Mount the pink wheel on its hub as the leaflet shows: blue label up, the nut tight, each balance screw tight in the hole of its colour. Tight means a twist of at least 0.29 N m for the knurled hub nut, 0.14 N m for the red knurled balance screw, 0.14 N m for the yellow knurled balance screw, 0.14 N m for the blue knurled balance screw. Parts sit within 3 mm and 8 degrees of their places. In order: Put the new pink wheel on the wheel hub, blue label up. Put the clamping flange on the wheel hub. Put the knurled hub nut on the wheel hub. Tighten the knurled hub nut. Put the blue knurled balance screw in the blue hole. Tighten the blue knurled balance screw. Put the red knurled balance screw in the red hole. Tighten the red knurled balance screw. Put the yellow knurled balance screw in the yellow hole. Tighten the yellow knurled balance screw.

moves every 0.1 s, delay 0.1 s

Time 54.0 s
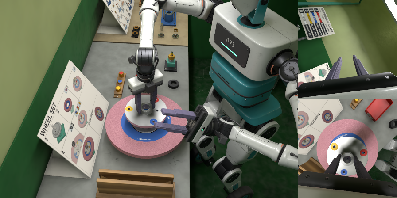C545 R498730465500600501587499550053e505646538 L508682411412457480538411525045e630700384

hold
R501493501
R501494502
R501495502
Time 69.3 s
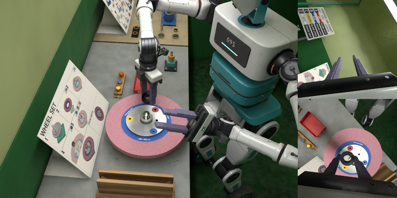C545 R500728478501600500554500416055e498657551 L509682412412457480538411525045e630700384

R496510477499470501500
R498515488500480501500
R499511496500490501500
hold
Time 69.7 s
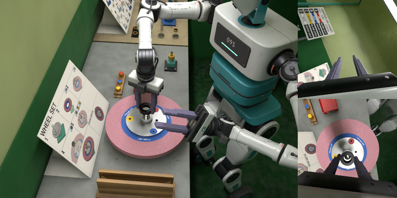C545 R498733466501600500591500458055e500662540 L509682412412457480538411525045e630700384

hold
R500499500500500500500
hold
R500500500
R500501500
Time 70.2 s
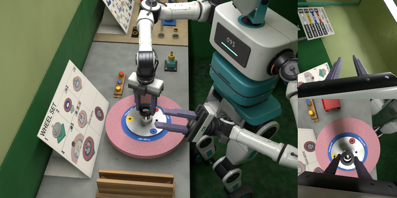C545 R497733465500600500592500460055e500662540 L509682412412457480538411525045e630700384

R500502500
R501504500
R501505500
R500505500
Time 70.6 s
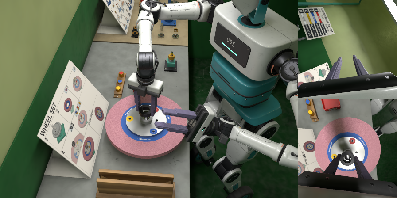C545 R497734465500600500592500460055e500663540 L509682412412457480538411525045e630700384

R500504500
R500505500
R500505500
R500505500
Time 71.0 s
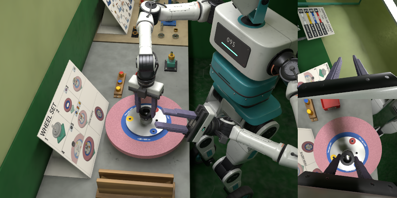C545 R498737465500600500592500460055e500664540 L509682412412457480538411525045e630700384

R500505500
R500505500
R500505500
R499507500
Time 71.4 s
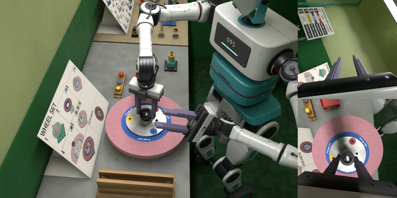C545 R498739465500600500592500460055e500665540 L509682412412457480538411525045e630700384

R500500500
R499500500
hold
hold
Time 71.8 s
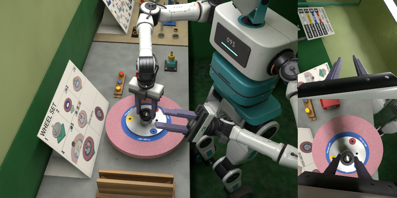C545 R498739465500600500592500460055e500665540 L509682412412457480538411525045e630700384

hold
hold
R499500500500503500500
R499500500499519500500
R499501500499536500500
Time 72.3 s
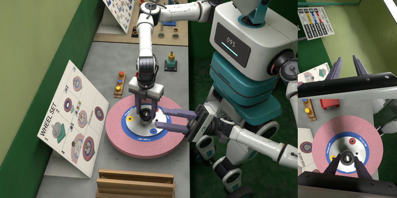C545 R498739465500600500591500459055e500665540 L509682412412457480538411525045e630700384

R499501500500549500500
R499501500500556499500
R499501500499558499500
R499501500499559500500e501493499
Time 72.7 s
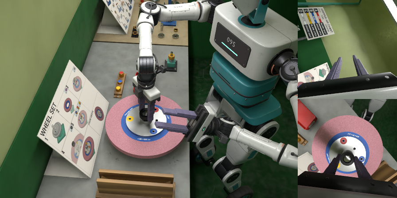C545 R498739465500600500545500411055e500665540 L509682412412457480538411525045e630700384

R499501500499559500500
R499501500499559500500
R499501500499558500500
R499501500499558500500
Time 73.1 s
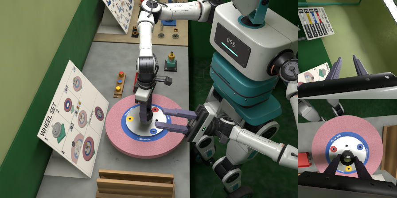C545 R498739465500600500460500408055e500662539 L509682412412457480538411525045e630701384

R499501500499559500500
R499501500499559500500
R499501500499558500500e501492500
R499501500500558500500
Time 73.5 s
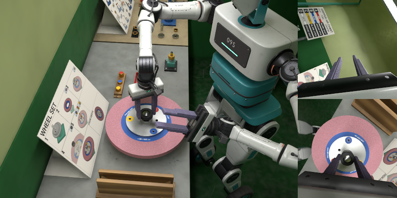C545 R498740465500600500404500472055e501661539 L509682412412457480538411525045e630701384

R499501500500558500500
R499501500500559500500
R499501500500559500500
R499501500500558500500
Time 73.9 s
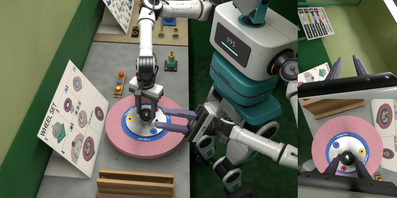C545 R498740465500600500417500556055e502658539 L509682412412457480538411525045e630700384

R499501500500558500500e503491498
R499501500500559500500
R499501500500559500500
R499500500500558500500
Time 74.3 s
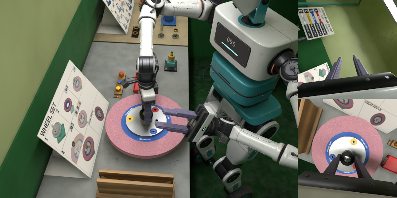C545 R498740465500600500480500598055e503654538 L509682412412457480538411525045e630700384

R499500500500558500500
R499500500499557500500e505488497
R499500500499552500500
R499501500500542500510
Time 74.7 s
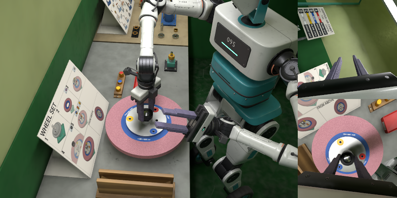C545 R498740465500600500570500571055e504650537 L509682412412457480538411525045e630700384

R499501500500511500509
R499501500500478500500
R499501500500457500500
R499501500500447500500
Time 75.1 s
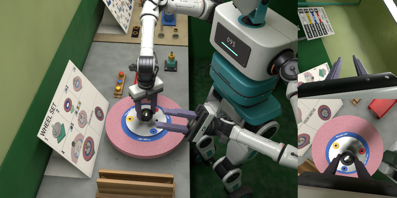C545 R498740465500600500583500556055e505649536 L509682412412457480538411525045e630700384

R501500500500443500500
R501500500500443500500
R500500500500444500500
R499500500500444500500
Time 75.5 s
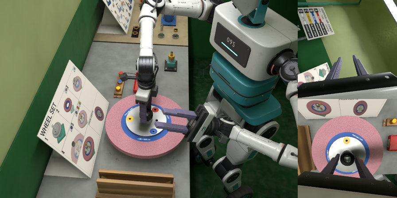C545 R498740465500600500515500599064e503654538 L509682412412457480538411525045e630700384

R500500500500443500500
R500500500499443500500e498504502
R501500500499443500500
R500500500500443501500
